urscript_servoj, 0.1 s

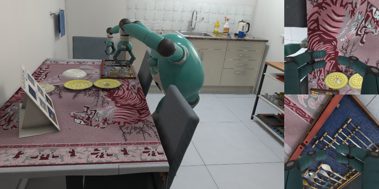R joints 69 111 -80 59 -55 71 -70, 336 -746 108, -1 -1 -100, -84 -53 2, 15, tips 0 -17 130, 12 16 131, -12 15 130. L joints 117 83 -62 114 -67 104 57, 430 241 289, 0 0 -100, 100 -9 0, 21, tips 0 20 130, 12 -18 130, -12 -18 130. Torso joints 396. Base. Camera 764 1621 690, -29 -88 -38, -95 29 6
servoj([1.2101, 1.9363, -1.3962, 1.0370, -0.9658, 1.2478, -1.2192]) # right
rq_move(224) # right
set_thumb([0.000, -0.017, 0.130]) # right
set_index([0.012, 0.016, 0.131]) # right
set_middle([-0.012, 0.015, 0.130]) # right
servoj([2.0392, 1.4519, -1.0841, 1.9934, -1.1730, 1.8078, 0.9957]) # left
rq_move(212) # left
set_thumb([0.000, 0.020, 0.130]) # left
set_index([0.012, -0.018, 0.130]) # left
set_middle([-0.012, -0.018, 0.130]) # left
set_torso([0.396])
set_base([0.000, 0.000, 0.0000])

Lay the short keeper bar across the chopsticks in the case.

servoj([1.2160, 1.9264, -1.3852, 1.0224, -0.9819, 1.2613, -1.1878]) # right
set_index([0.012, 0.015, 0.131]) # right
set_middle([-0.012, 0.016, 0.131]) # right
rq_move(211) # left
set_thumb([0.000, 0.021, 0.130]) # left
set_base([0.000, 0.000, 0.0001])
